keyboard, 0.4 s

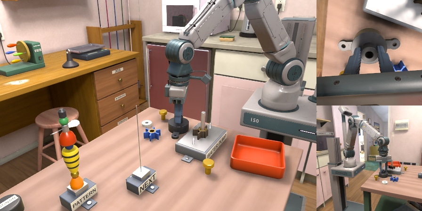R 58 390 762, -1 100 0, -21 -1 -98, 30. Base. Camera 1395, -1 41 91, 100 3 0

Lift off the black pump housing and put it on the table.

> f2 z11
